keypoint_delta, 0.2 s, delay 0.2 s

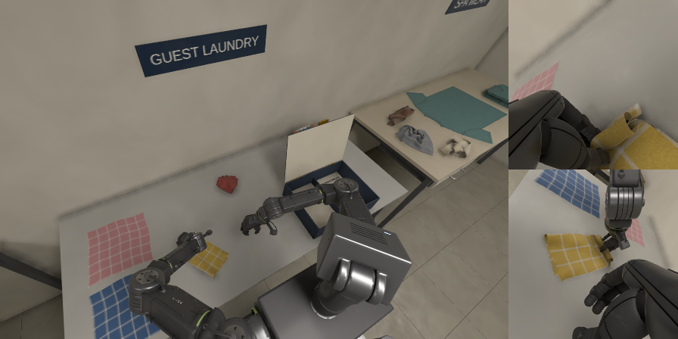R 34 953 430, 11 99 0, -99 11 -4, 24, tips 13 21 105, 17 58 105, 4 57 106, -11 58 102, -23 59 91. L -263 1101 436, -1 100 1, 81 1 -58, 1, tips 12 -29 106, 18 -43 106, 3 -43 106, -10 -42 103, -23 -40 92. Base. Camera 1116, 4 77 64, 100 -5 0

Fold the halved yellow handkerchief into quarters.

R500500500504500501495501500t500499500m500500500r500500499l500500500 L505501497496500502503500497t502484495i499508497m501504497r500504500l500500500 B500500500
